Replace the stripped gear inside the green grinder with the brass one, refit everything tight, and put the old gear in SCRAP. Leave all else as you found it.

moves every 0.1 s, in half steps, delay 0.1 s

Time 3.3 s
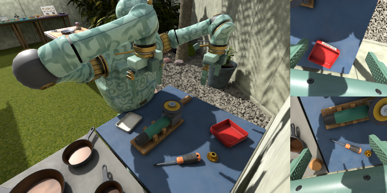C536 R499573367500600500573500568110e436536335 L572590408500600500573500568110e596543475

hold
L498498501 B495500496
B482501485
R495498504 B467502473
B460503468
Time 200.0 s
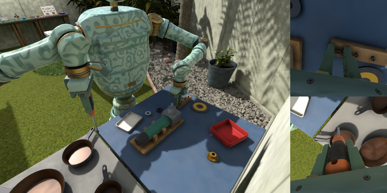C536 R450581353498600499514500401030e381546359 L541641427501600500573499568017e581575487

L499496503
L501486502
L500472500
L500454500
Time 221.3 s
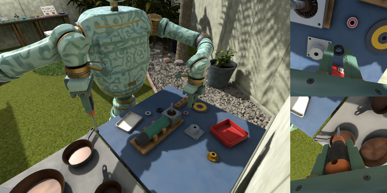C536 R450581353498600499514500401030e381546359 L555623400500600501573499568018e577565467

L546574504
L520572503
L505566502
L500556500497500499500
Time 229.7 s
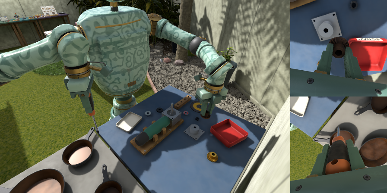C536 R450581353498600499514500401030e381546359 L563618380500600500597500523021e566565452

hold
hold
hold
L499498503
L501498504 B500500498
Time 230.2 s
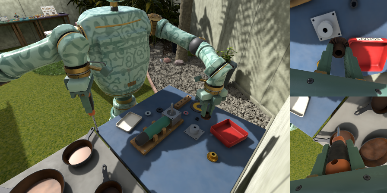C536 R450581353498600499514500401030e381546359 L564618379500600500597500523021e566565452

L505498507 B500500497
L505498509500498500500 B500500495
L509498512 B500500493
L512498515500496500500 B500500492
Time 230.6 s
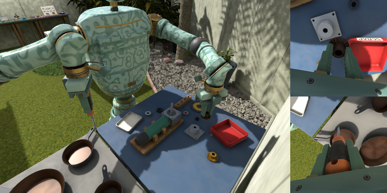C536 R448581353498600499513500401030e380546360 L563618380500600500597500522021e567565452

L513498517500496500500 B500500491
L515498518500496500500 B500500489
L516498520500494500500 B500500487
L519498523500494500500 B500500486
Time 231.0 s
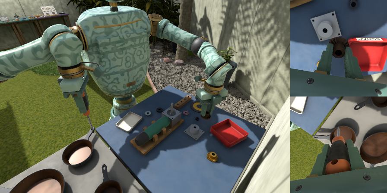C536 R444581353498600499510500400030e377546362 L564618380500600500597500522021e569565452

L521500527502494499500 B500500485
L523498528502494499500 B500500483
L523498528500494500500 B501500482
L524498530500492500500 B501500482
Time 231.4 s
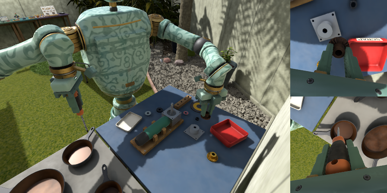C536 R438581353498600499505500400030e371546366 L564618380500600500597500522021e572565451

L527500533500492500500 B500499480
L528500535500492500500 B500499479
L526498535500492500500 B500500479
L528498535500492500500 B500500478
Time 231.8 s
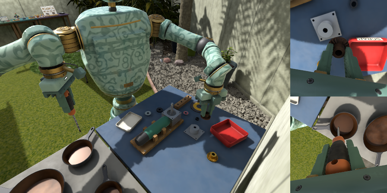C536 R430581354498600500499500400030e364546370 L563618379500600500597500522021e575565451

L533498537500490500500 B500500477
L531498538500490500500 B500500477
L529498538500490500500 B500500477
L532498539501490502500 B501500476
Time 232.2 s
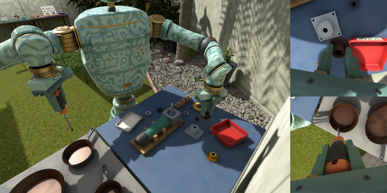C536 R421581356498600500492500400030e357546377 L563618379500600499597500522021e578565450

L532500539503492501500 B501500476
L531500538502492499500 B500500476
L531498538500490500500 B500500476
L532498539500490500500 B500500476
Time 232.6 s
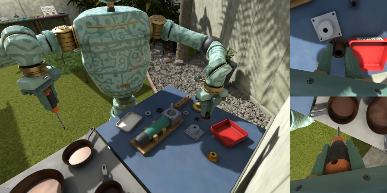C536 R411581359498600500483500401030e348546386 L563618379500600500597500522021e582564449

L531498538500490500500 B500500477
L531498538500492500500 B500500477
L530498536500492500500 B501500477
L528500535500492500500 B501500478
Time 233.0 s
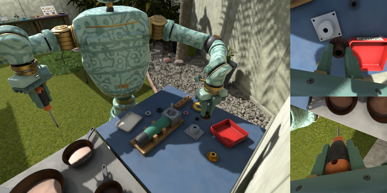C536 R404581362498600500477500403030e343546392 L563618379500600500598500522021e584563449

L527500533500492500500 B500500479
L527498533500492500500 B500499480
L527498533500492500500 B500499481
L523498528502492499500 B500500482
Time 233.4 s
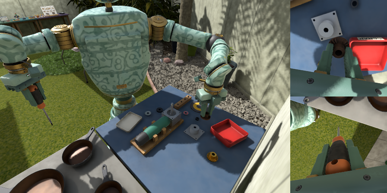C536 R396581365498600500471500404030e338546399 L563618379500600499598500522021e586561448

L522500526502494499500 B500500483
L522500526500494500500 B500500484
L519498523500494500500 B500500486
L517498522500494500500 B500500487
